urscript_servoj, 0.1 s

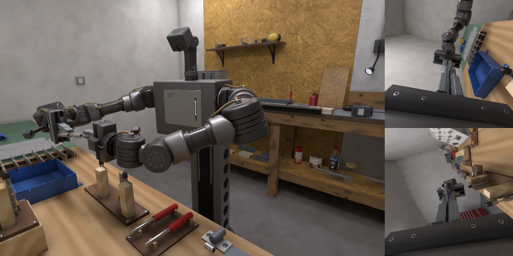R joints 72 42 -61 93 -30 32 -17, 610 -91 229, 13 99 -7, -1 -7 -100, 2. L joints 92 29 -111 89 26 32 5, 583 -30 224, -4 -100 7, -1 -7 -100, 2. Torso joints 642. Base. Camera 946 622 406, -79 -55 -25, -56 82 -3
servoj([1.2603, 0.7390, -1.0691, 1.6236, -0.5199, 0.5499, -0.2993]) # right
rq_move(249) # right
servoj([1.6072, 0.5045, -1.9316, 1.5543, 0.4502, 0.5574, 0.0928]) # left
rq_move(249) # left
set_torso([0.642])
set_base([0.000, 0.000, 0.0000])

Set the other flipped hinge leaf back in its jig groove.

servoj([1.2615, 0.7386, -1.0687, 1.6227, -0.5205, 0.5508, -0.2981]) # right
rq_move(212) # right
servoj([1.6077, 0.5046, -1.9318, 1.5552, 0.4500, 0.5579, 0.0930]) # left
rq_move(255) # left
set_base([0.000, 0.000, 0.0002])
